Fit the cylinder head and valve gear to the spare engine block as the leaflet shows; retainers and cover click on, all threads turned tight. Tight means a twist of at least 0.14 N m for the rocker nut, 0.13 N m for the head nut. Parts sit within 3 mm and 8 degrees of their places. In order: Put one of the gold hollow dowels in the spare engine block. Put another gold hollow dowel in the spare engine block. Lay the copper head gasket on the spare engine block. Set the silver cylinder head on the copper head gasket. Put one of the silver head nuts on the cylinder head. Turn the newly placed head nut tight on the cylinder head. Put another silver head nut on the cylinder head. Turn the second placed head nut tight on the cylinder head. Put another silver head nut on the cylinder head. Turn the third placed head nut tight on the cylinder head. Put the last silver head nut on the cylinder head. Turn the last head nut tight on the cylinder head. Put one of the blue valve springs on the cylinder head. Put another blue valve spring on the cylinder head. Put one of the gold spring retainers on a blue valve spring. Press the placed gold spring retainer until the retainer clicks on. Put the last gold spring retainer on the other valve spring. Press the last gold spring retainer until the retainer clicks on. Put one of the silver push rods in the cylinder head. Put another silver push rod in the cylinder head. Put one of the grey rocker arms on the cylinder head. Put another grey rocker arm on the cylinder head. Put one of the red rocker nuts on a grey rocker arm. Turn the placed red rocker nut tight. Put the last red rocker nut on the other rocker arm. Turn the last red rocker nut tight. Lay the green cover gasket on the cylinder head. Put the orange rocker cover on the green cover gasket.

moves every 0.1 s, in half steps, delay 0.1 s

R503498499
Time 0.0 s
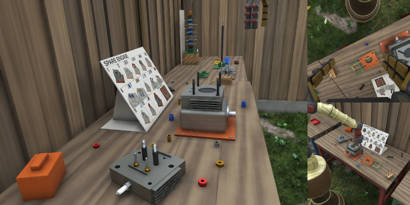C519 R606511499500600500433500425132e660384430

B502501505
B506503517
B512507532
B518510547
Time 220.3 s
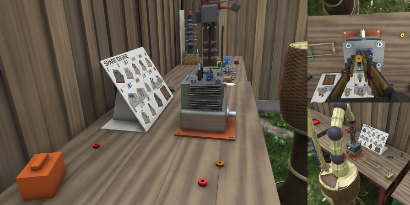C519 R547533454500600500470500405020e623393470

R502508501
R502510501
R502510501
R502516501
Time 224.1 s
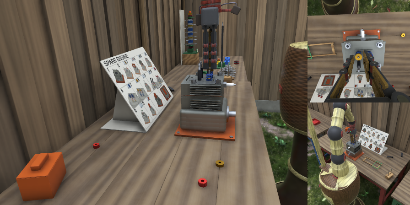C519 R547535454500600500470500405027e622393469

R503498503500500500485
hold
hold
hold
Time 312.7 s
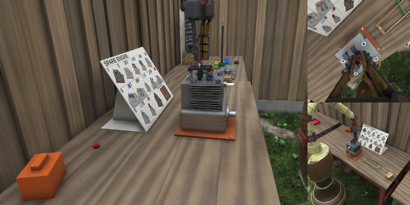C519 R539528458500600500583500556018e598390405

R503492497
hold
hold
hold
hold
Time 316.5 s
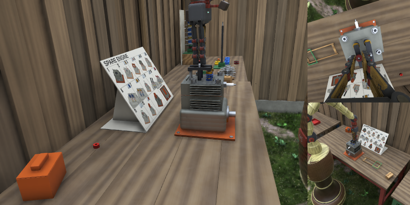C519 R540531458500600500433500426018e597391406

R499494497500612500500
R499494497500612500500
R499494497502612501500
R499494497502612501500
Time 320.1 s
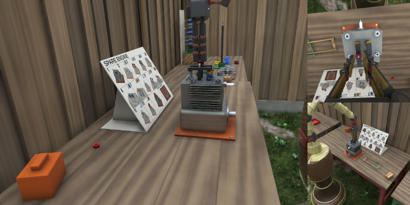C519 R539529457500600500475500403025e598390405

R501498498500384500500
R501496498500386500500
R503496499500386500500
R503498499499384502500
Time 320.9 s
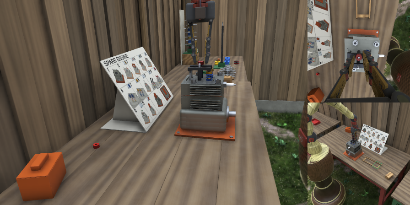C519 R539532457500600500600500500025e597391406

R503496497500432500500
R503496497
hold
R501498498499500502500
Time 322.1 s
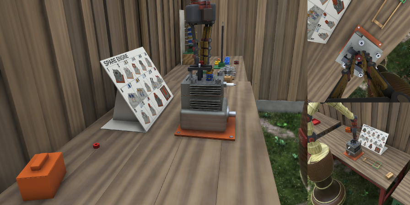C519 R539532457500600499599500517018e597391406

R501496498500614500500
R501496498502614501500
R501496498501614498500
R501496496500616500500
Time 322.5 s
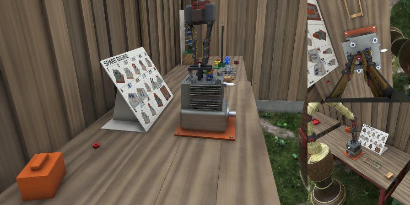C519 R539532458500600500578500437018e597391406

R501496496500616500500
R501496496500616500500
R501496496500616500500
R501496496500614500500
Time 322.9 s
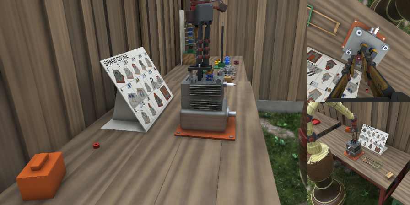C519 R539532458500600500513500401018e597391406

R501496496500614500500
R501496496500616500500
R502496494500616500500
R500496494500616500500
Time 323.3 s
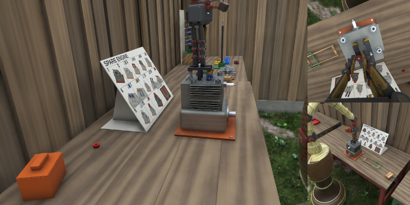C519 R539532458500600500426500433018e597391406

R499496496500616500500
R499496496500614500500
R499496496500614500500
R499496496500616500500
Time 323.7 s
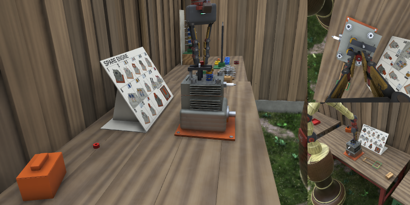C519 R540532458500600500400500501018e597391406

R499496496500616500500
R498496495500616500500
R498496495500614500500
R499496497500614500500
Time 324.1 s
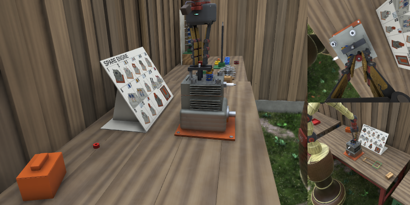C519 R540532458500600500436500577018e597391406

R499496497500616500500
R499496497500616500500
R499496497500608500510
R499496497500568500507
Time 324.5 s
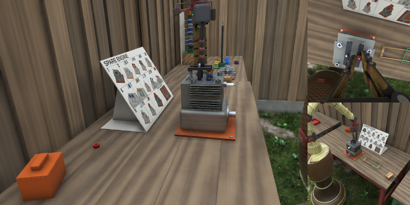C519 R539532457500600500526500597018e597391406

hold
hold
hold
hold
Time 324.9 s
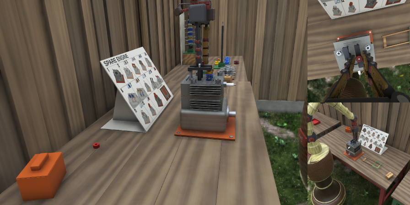C519 R539532457500600500544500590025e596391406

R503498499500492500500
R503498499499454502500
R503496499499410502500
R503496497500388500500
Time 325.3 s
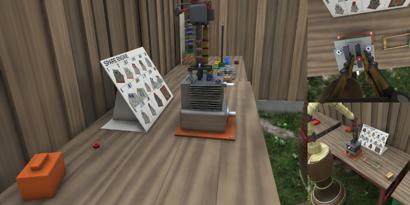C519 R539532457500600500531500595025e596391407

R503496497500384500500
R501498498500386500500
R503494499499386502500
R503484499499384502500
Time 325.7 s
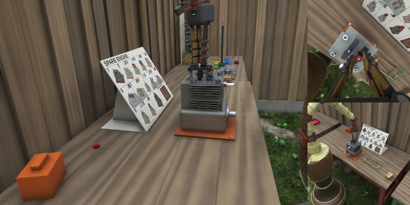C519 R539532457500600500450500586025e597391406

R503476499500384500500
R503480499500386500500
R501492498500386500500
R501498498500386500500
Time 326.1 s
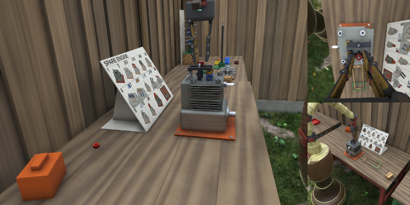C519 R539529457500600500402500518025e598390405

R501498498500384500500
R503496499499384502500
R503496499499386502500
R503496499500386500500
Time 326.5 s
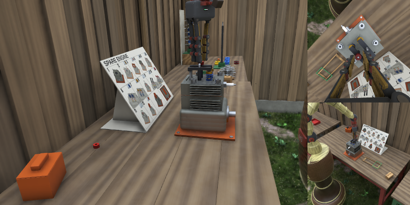C519 R539529457500600500422500437025e598390405

R500496500500384500500
R500498500500384500500
R501498498500386500500
R503496497500386500500
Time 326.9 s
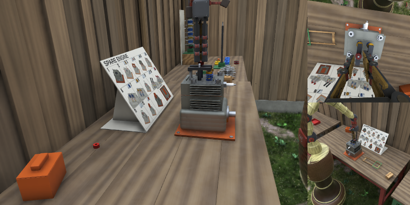C519 R539529458500600500497500400025e598390405

R503496499500386500500
R503496499499384502500
R501498498499384502500
R501508498500386500500
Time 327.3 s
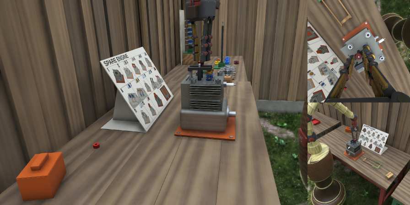C519 R539529457500600500573500432025e598390405

R501518498500386500500
R501514498499384502500
R501502498501392503484
R503496497502434501500
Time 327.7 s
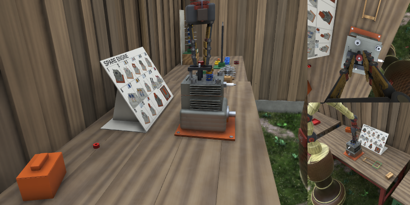C519 R539532458500600499599500511025e597391407

R503494497500476500500
hold
hold
hold
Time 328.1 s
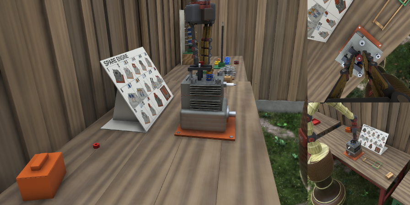C519 R539532457500600500592500540019e597391406

R501498498
hold
hold
hold
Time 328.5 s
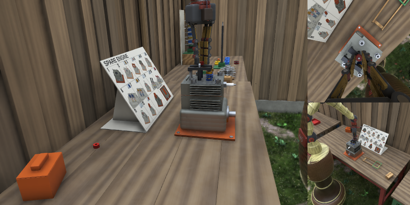C519 R539532457500600500592500540018e597391406

R501498498500548500500
R501498498500596500500
R501498498500614500500
R501498498500614500500
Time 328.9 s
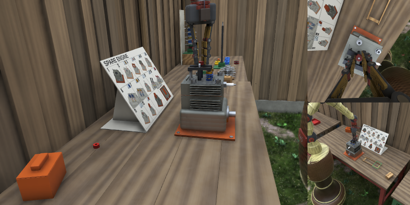C519 R539532457500600500600500507018e597391406

R501498498501614498500
R501498498501616498500
R501498496500616500500
R501498496500616500500
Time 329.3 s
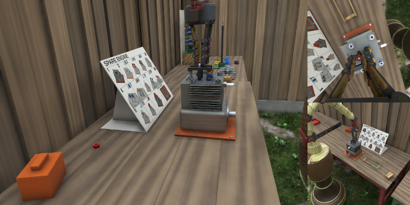C519 R539532458500600500570500429018e597391406

R501498496500616500500
R501498496500614500500
R501498496500614500500
R501498496500616500500
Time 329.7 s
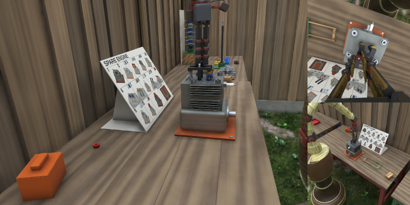C519 R539532458500600500492500400018e597391406

R501498496500616500500
R502498494500614500500
R500498494500614500500
R499498496501616498500
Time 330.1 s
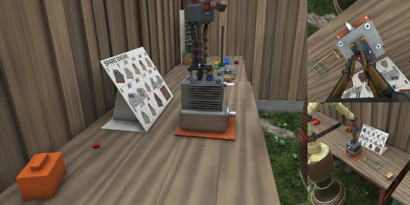C519 R540532458500600500419500441018e597391406

R499498496501616498500
R499498496500616500500
R499498496500614500500
R499498496500614500500
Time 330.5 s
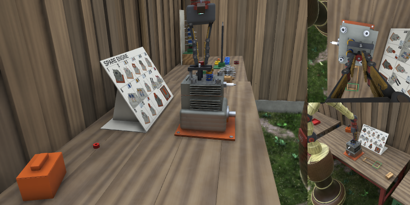C519 R540532458500600500403500523018e597391406

R499498496502616501500
R499498496502616501500
R499498497500614500500
R499498497500614500500
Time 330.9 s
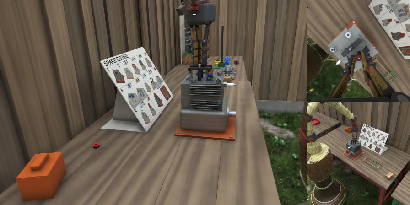C519 R540532457500600500453500589018e597391406

R499498497502616501500
R499498497502608501510
R499498497502568501507
hold
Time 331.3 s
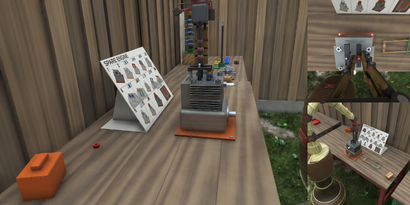C519 R539532457500600500540500591018e596391406

R499498497500504500500
hold
hold
R505496498499492502500
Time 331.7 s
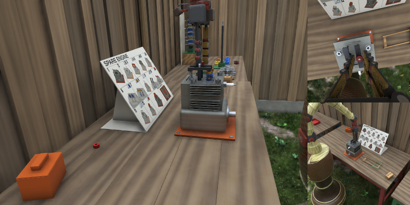C519 R539532457501600500545500589025e596391407

R505496498499456502500
R503496499500416500500
R501496498502398501500
R501496498500396500500
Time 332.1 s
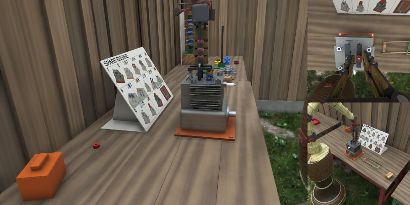C519 R539532457500600500505500600025e597391406

R503496499500396500500
R503496499499394502500
R503498499499394502500
R503496499500396500500
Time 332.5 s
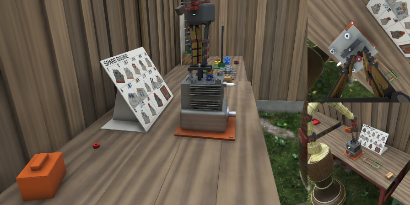C519 R539532457500600500440500580025e597391406

R501486498500396500500
R501476498500394500500
R503480499500394500500
R503490499500396500500
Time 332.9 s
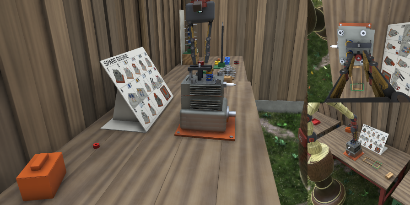C519 R539529457500600500400500505025e598390405

R501496498500396500500
R500498500500396500500
R503498499500394500500
R503498499500402500500
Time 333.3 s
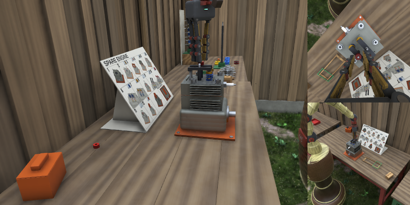C519 R539529457500600500420500441025e598390405

R503506499500438500500
R501516498500478500484
R501514498
hold
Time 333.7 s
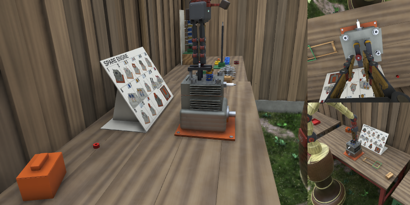C519 R539531457500600500456500410025e597391406

hold
hold
hold
hold
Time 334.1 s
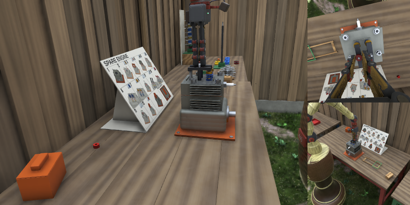C519 R539532458500600500455500410019e597391406

hold
hold
hold
R502496494500542500500
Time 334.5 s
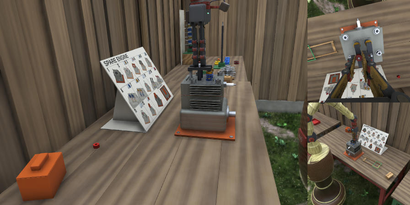C519 R539532458500600500455500410018e597391406

R502496494500586500500
R502496494500604500500
R502496494500604500500
R502496494500604500500
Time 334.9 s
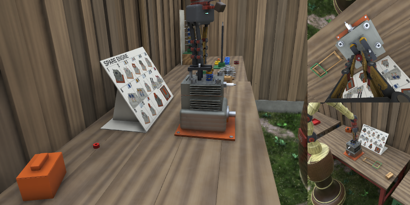C519 R539532458500600500418500443018e597391406

R500496494500606500500
R500496494500606500500
R500496494500606500500
R500496494500606500500
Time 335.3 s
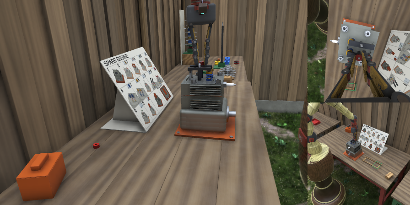C519 R540532458500600500401500516018e597391406

R498496495500604500500
R498496495499604502500
R498496495499606502500
R498496495500606500500
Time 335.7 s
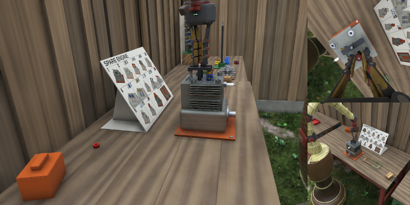C519 R540532458500600500449500586018e597391406

R497496497500604500500
R497496497500604500500
R497496497501598503500
R499496497501564503500
